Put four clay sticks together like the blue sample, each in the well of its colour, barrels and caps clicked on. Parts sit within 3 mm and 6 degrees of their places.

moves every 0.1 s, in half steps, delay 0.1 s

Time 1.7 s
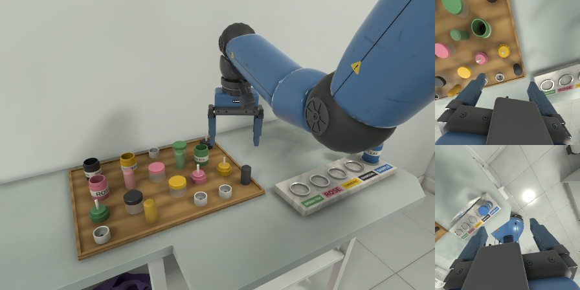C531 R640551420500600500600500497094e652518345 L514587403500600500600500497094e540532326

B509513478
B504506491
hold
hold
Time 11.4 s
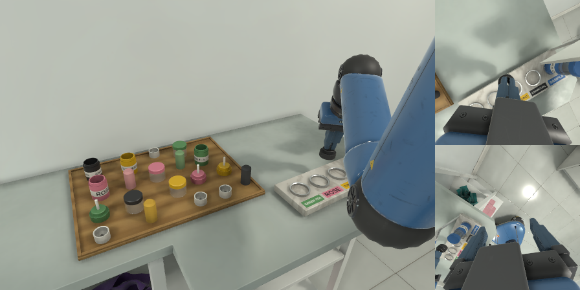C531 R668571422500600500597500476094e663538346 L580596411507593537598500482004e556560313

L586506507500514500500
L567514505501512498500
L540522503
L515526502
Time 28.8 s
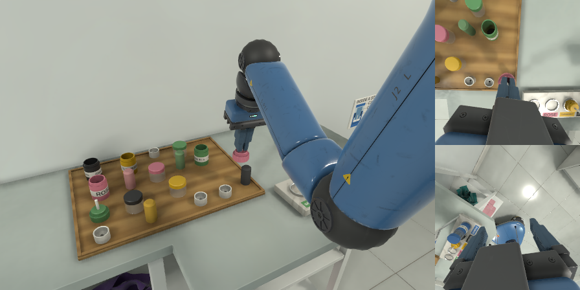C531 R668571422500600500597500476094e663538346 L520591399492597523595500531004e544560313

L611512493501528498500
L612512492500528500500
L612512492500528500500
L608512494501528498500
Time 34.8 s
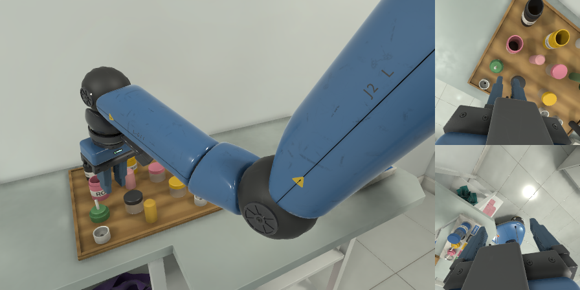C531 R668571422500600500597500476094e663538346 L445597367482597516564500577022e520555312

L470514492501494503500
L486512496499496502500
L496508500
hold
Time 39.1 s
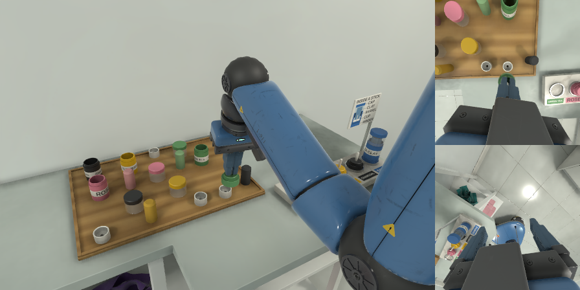C531 R668571422500600500597500476094e663538346 L513594379493597524597501525004e548563297

L613506520501530498500
L612506519501528498500
L607508519501528498500
L592512517501524498500
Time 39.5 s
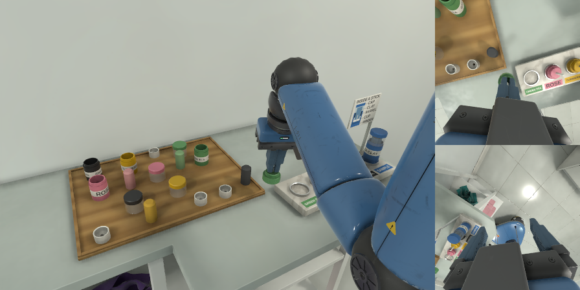C531 R668571422500600500597500476094e663538346 L537595384499597525600501503004e550563294

L572516515499518497500
L543524509499512497500
L519528504
L507522500
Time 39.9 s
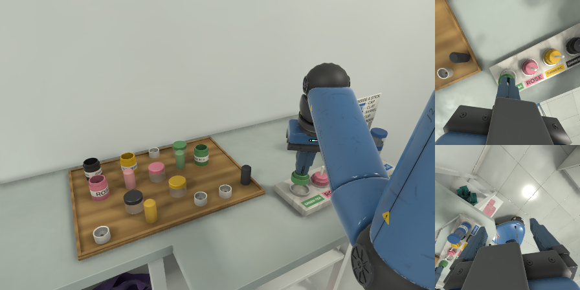C531 R668571422500600500597500476094e663538346 L553600386503597524599500489004e551563295

L503512499
hold
hold
hold
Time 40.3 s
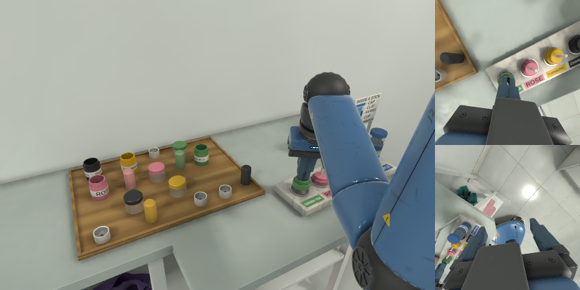C531 R668571422500600500597500476094e663538346 L554602386504597525599499489004e551563294

L498506499
L498512499
L500514500
L500514500
L500510500
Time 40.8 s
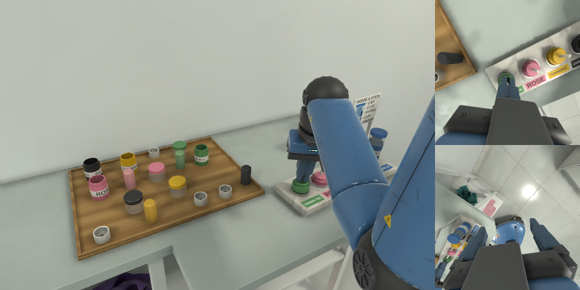C531 R668571422500600500597500476094e663538346 L554605387504597524599499489004e551563294

L501508498
hold
hold
hold
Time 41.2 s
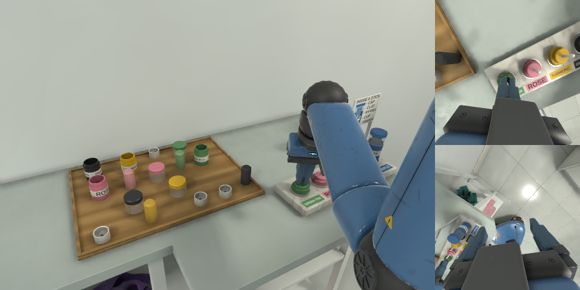C531 R668571422500600500597500476094e663538346 L554606386503597525599500489004e551563293

L500502500500500500514
hold
hold
hold
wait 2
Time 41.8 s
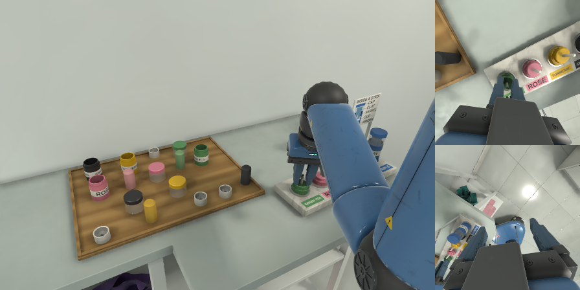C531 R668571422500600500597500476094e663538346 L554607386503597525599500489018e551563293

hold
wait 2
L500488500
L500478500
L497466501
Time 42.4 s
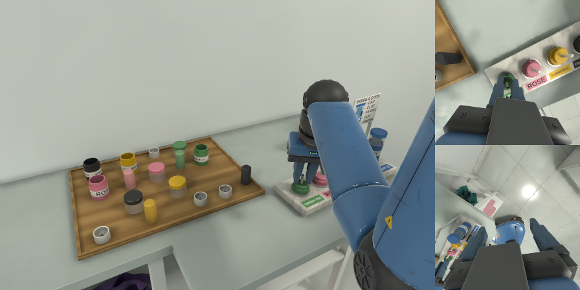C531 R668571422500600500597500476094e663538346 L554605386503597525599500489018e551563293

L492458502
L481470509500498500500
L466488515503494499500
L445496523505490499500
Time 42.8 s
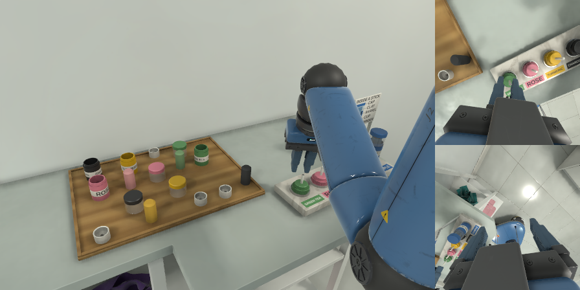C531 R668571422500600500597500476094e663538346 L551598388503597525599500490018e551563296

L425498532505488499527
L411498540504488500500
L403498543506486501500
L400498543509484501500
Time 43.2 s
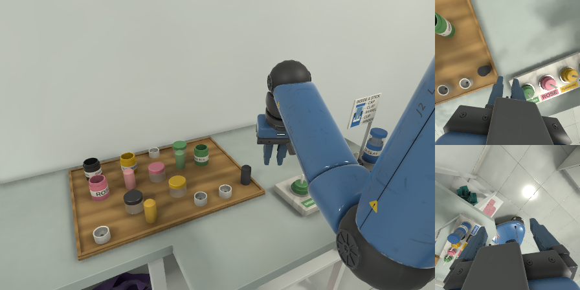C531 R668571422500600500597500476094e663538346 L534598396502596529600499499028e549563301

L400496543509484501500
L400496543508484502500
L400496543508484502500
L400498543506484501500
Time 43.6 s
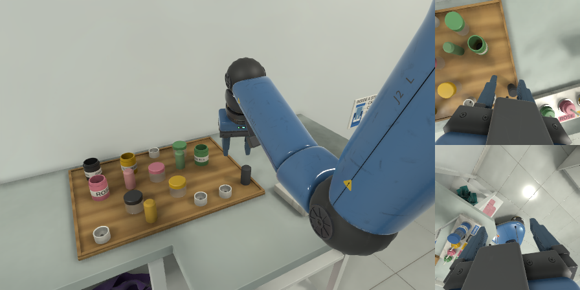C531 R668571422500600500597500476094e663538346 L509597407497593536599499512045e541560314

L397498544506484501500
L397496544508484502500
L400496543507486504500
L400496543507486504500
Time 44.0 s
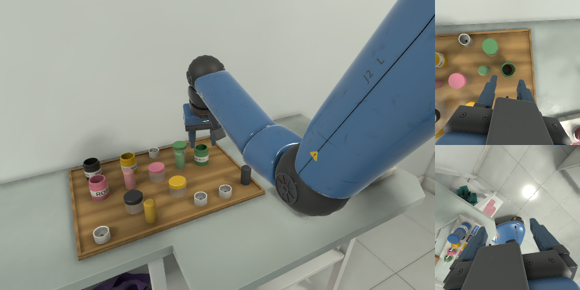C531 R668571422500600500597500476094e663538346 L489597415492592539597499522045e534556322

L400496543507484504500
L404496541507484504500
L409498539507486504500
L422500533507488504500
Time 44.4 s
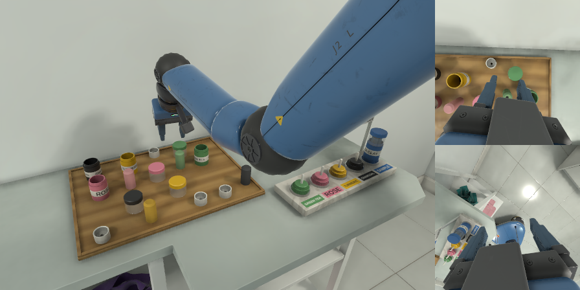C531 R668571422500600500597500476094e663538346 L468596424486590542594500533045e523548332

L438502526505490503500
L457508519503492502500
L474512513
L490512506502498501500
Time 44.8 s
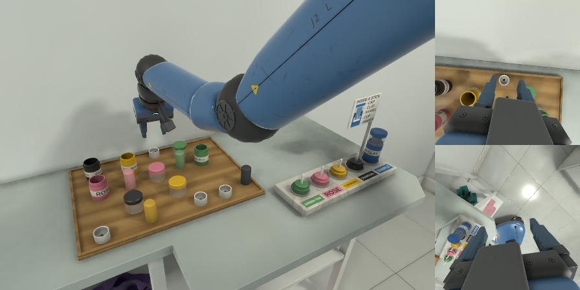C531 R668571422500600500597500476094e663538346 L455598430482588544592500539045e514539340

L496508502
hold
hold
hold
L501512498
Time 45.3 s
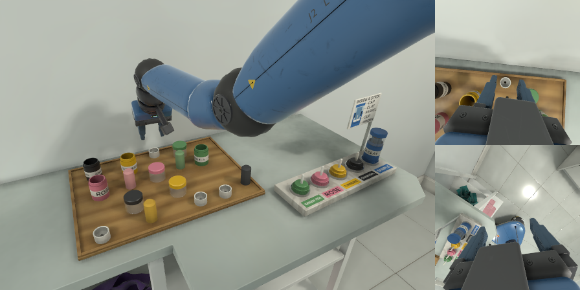C531 R668571422500600500597500476094e663538346 L454599430481588544592500540045e513538341

L500524500
L500534500
L500540500
L500544500
